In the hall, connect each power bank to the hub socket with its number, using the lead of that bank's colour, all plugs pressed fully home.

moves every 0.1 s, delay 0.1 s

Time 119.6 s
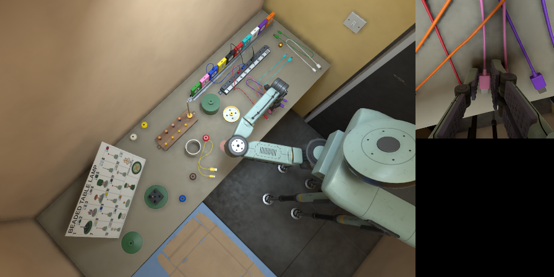C577 R589853379503600493590500543017e533793310

hold
R498503500
R496501499500500499510
R496501499500500500507
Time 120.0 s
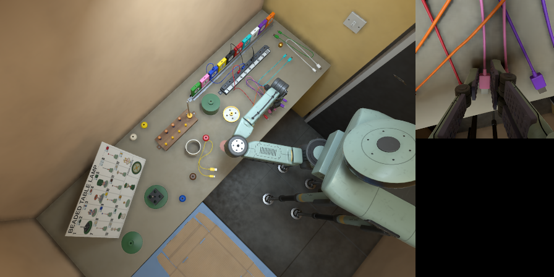C577 R589853379504600493590500543016e533793310

hold
R500500500
R500498500
R500490500
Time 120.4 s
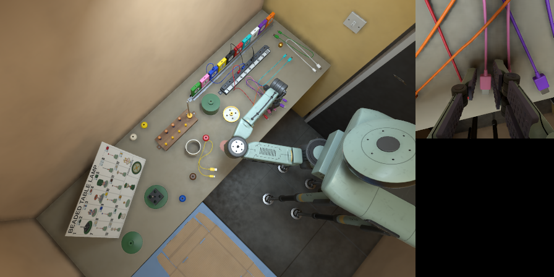C577 R588853378504600493590500543023e533793309

R498482498500501500500
R490485488501507500500e499494480
R481491477502514500500e499499464
R477494472503517500500e500506456
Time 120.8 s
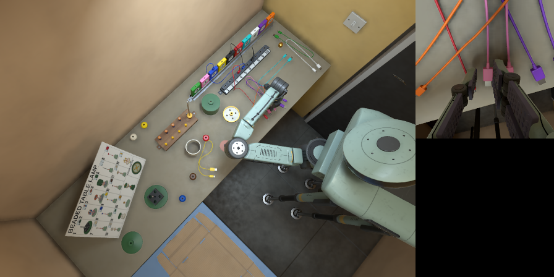C577 R585848375503600494593499536023e533791301

R477494473503517500500e502509456
R476494473502518500500e504509456
R477494472501518500500e506509457
R477495472501517501500e508511459
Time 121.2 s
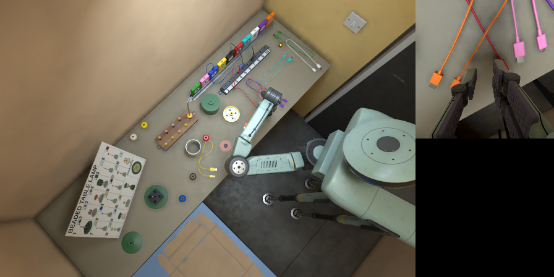C577 R576845364502600497599498514023e534794286

R478495473502517501500e511510460
R482495479501514501500
R487496485500510501500
R494498492500505500500
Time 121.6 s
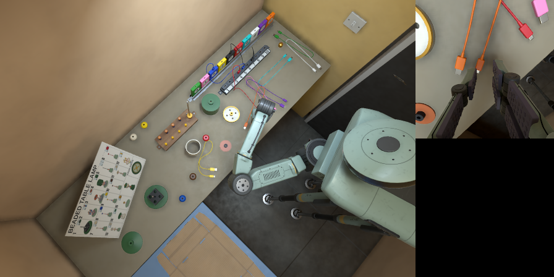C577 R566842352501600500599499487023e539799267

hold
R500501500
hold
hold
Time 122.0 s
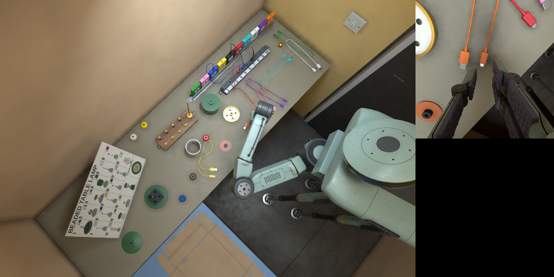C577 R565842351501600500599499485023e539799266

hold
R501509506500502500500
R501519511500504500500
R501523509
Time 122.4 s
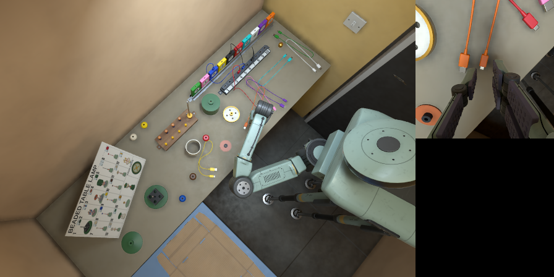C577 R565846353501600500598499482023e538802269

R500521503
R500517500
R500512500501501500477e502504498
R500506500500504500500
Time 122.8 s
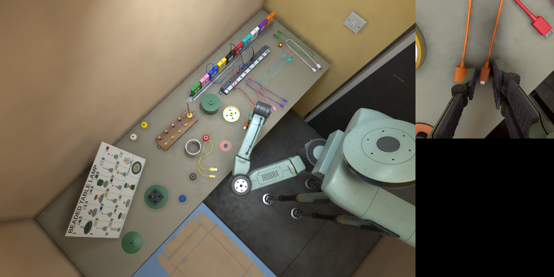C577 R565854354501600500598499481023e538806269

R500502500500506501500
hold
R500500500500502500500
hold
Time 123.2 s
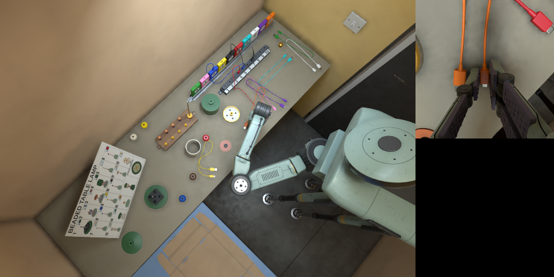C577 R566855354500600500597500475013e538806269

hold
hold
hold
R500494500500495500500
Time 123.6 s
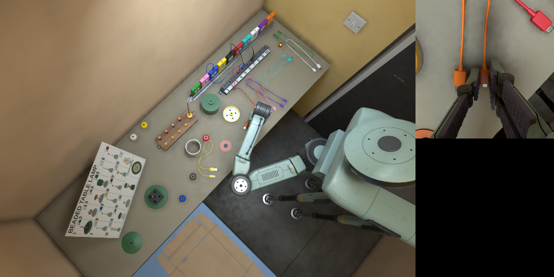C577 R566855354500600500597500475012e538806269

R500488500500491500500
R500483500500488500500
R502480501500485500500
R511474505500483500500
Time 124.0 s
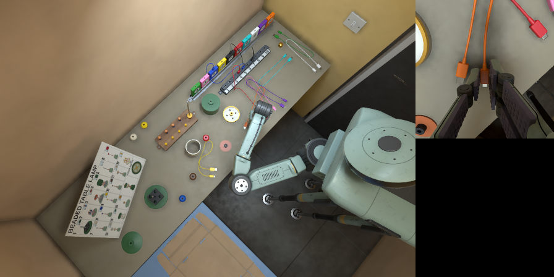C577 R566848354500600500600500492012e538802269

R522467511500481500500
R527466514500481500500e495467528
R527467515500482499500e498465528
R529468518500482499500e500463532
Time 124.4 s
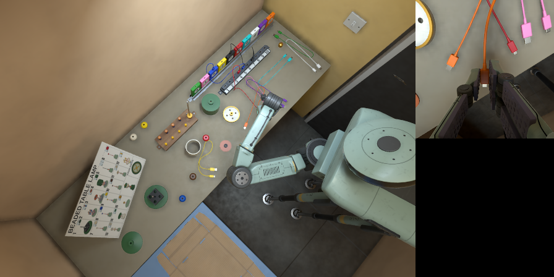C577 R576833360500600500598500521012e536789281

R529470520500482499500e502463533
R531473522500481500500e505463536
R531477524500481499500e507466535
R531480526500481499500e509470538
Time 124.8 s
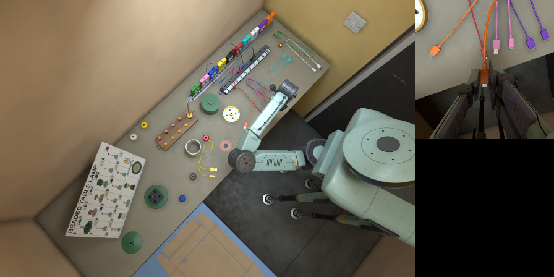C577 R588822368500600500590500544012e537776292

R531484528501482500500e507484544
R532489530501482500500e505497551
R532494532501481500500e508498552
R531500533500481500500e510500550
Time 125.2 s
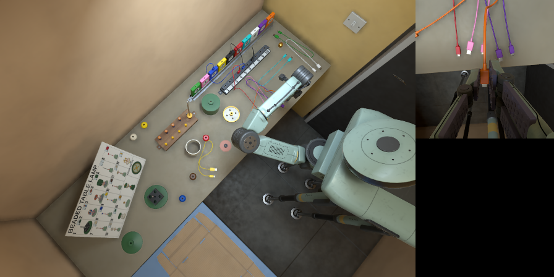C577 R604815382500600500571500570012e542767318

R531504533500481499500e514502549
R529509533501482499500e514508546
R529514533501481500500e516510545
R528518532501481500500
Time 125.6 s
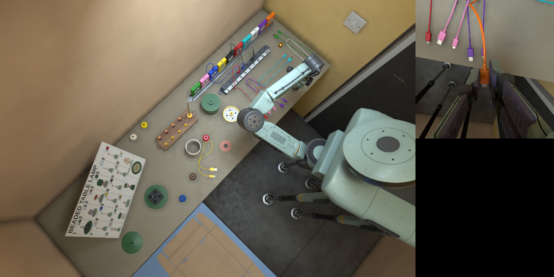C577 R616818395500600500551500586012e547768334

R525521531501482500500e517510536
R522525529501482500500e515519535
R521531529501481500500
R519534527501481500500
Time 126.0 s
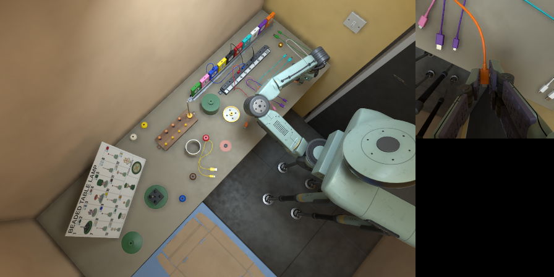C577 R627828409500600499525501597012e555773352

R517534524501482500500
R516535524501482500500e515512521
R515535523501482499500e515511519
R509531514501489499500
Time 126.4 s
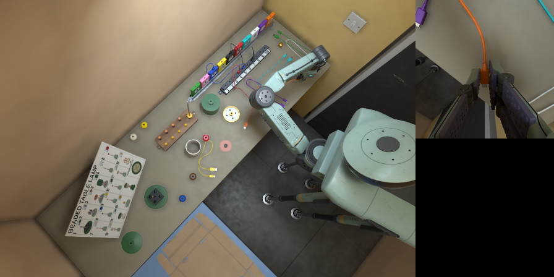C577 R636845421500600499494500600012e564780366

R502525504
R498518499
R499512500500500500511
R499507500
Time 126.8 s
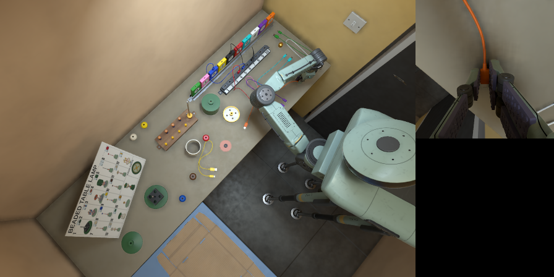C577 R636854422500600500490500600013e564785367

hold
hold
R500498500
R500488500
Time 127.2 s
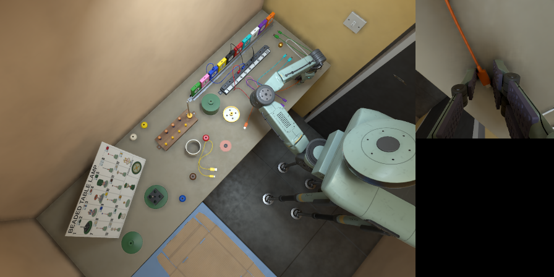C577 R636854422500600500491500600023e564785367

R500477500e501487497
R500472500e502483496
R500473500
R500484500
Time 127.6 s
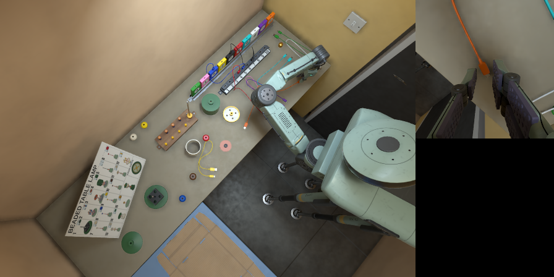C577 R636843422500600500491500600023e565779366

hold
hold
hold
hold
R494500494500504500504
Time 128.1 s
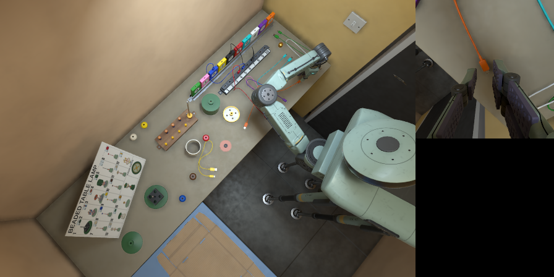C577 R636842422500600500491500600023e565779366

R487499487500509500500
R482499481500513500500
R479499478499517499500e479502479
R477499476498518499500e478502476
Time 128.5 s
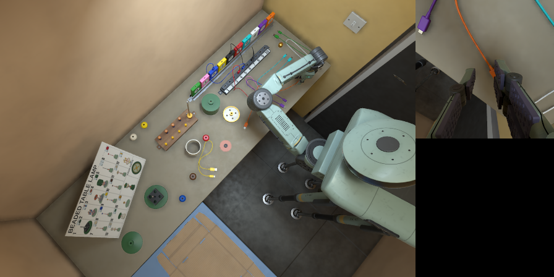C577 R629842414501600500510500600027e557780359

R477498476499517499500e480504476
R477499477499517499500e480505475
R477499477499517499500
R478499477498517500500
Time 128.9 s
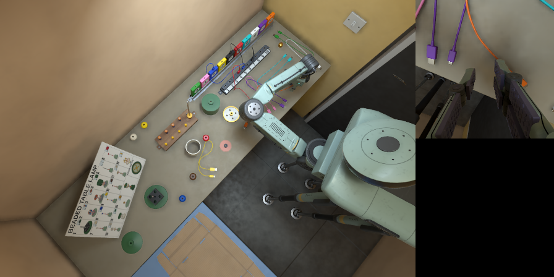C577 R619841404502600498535501594027e548782347

R477498476498518500500
R477498477499517499500e484506471
R478499477499517499500
R478499477499517499500
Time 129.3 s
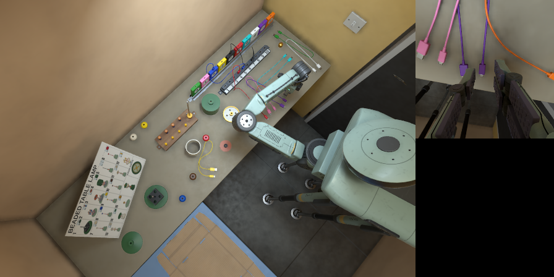C577 R609840393502600497559501581027e541785334

R477499476499517499500
R477498477499517499500e489508469
R477499477498518499500e490508469
R477499476499518499500e492511469
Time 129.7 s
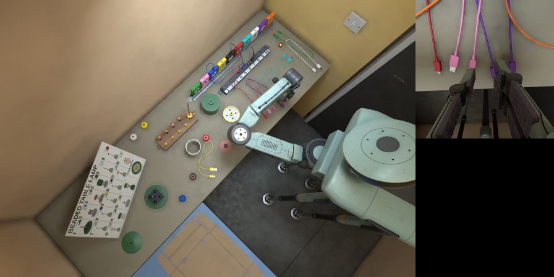C577 R600839384503600495576501565027e537789324

R478499478499516499500e493509469
R482499481499513499500e497498473
R488499487499510499500e499489478
R494499493e500490487
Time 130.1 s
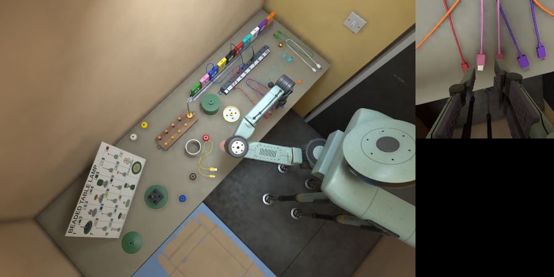C577 R591839375504600493589499545027e534790308

R498500498e500496496
Re500497499
hold
hold
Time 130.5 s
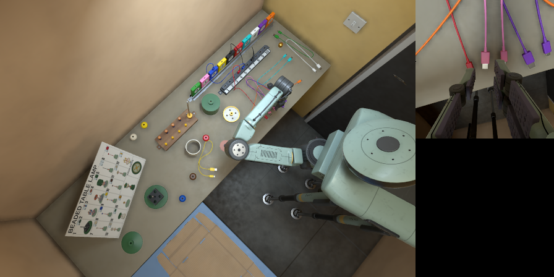C577 R590839374504600493590499544027e534789307

R497516508500501500500
R495531514
R497531510
R499523504
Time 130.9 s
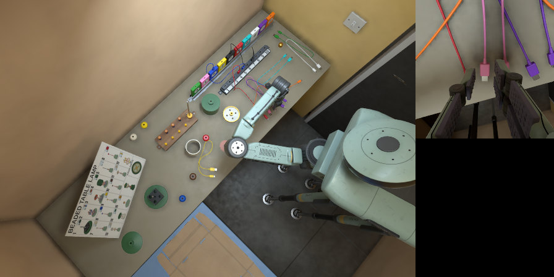C577 R589848378504600493590499543027e533793309

R500514500
R500507500
R500504500
hold
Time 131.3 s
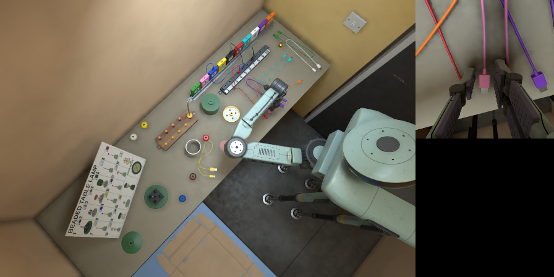C577 R589853378504600493590499543027e533797310

hold
R500499500500500500489
hold
R500500500
hold
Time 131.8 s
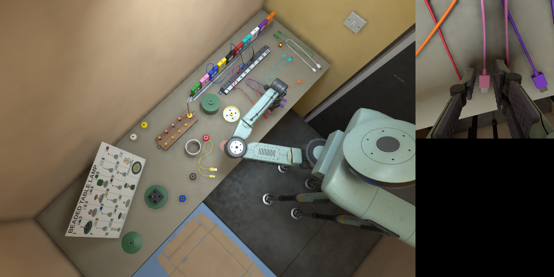C577 R589853378504600493590499543020e533797310

R500501500
R500504500e500497499
R500508500
R500509500
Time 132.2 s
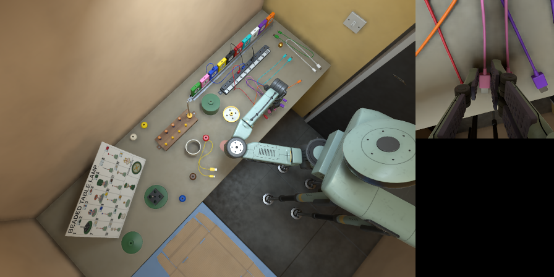C577 R589853378504600493590499543017e533796310

R500509500500500500492
R500507500500500500492
R500506500500500500492
hold
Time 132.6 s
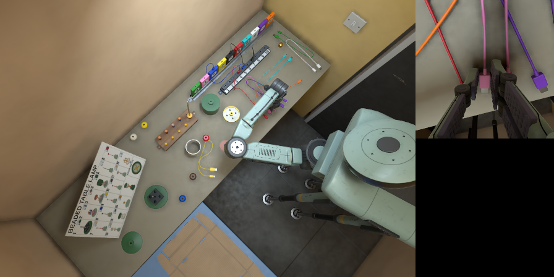C577 R589853378504600493590500543017e533796310

R500505500
hold
hold
R500507500500501499493
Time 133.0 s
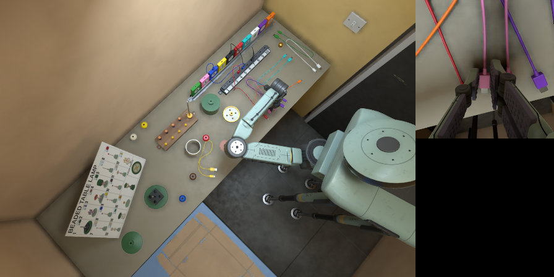C577 R589853378503600493590500543014e533796310

R500507500500501499494
R500507500500500500494
R500507500500500500494
R500508500500500499495
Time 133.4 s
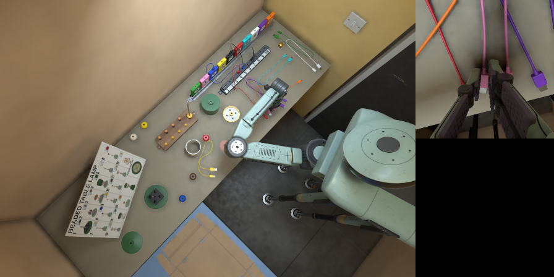C577 R589853378503600493590500543008e533795310

R499505500500500499519
R499500500
R499497500
hold
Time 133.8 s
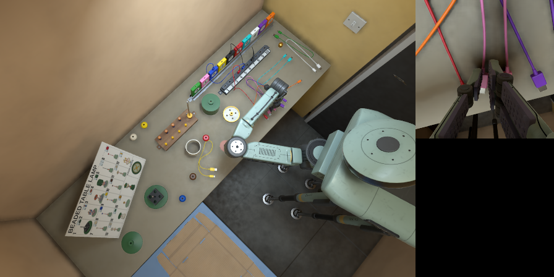C577 R589853378504600492590500543014e533796310

hold
hold
hold
hold
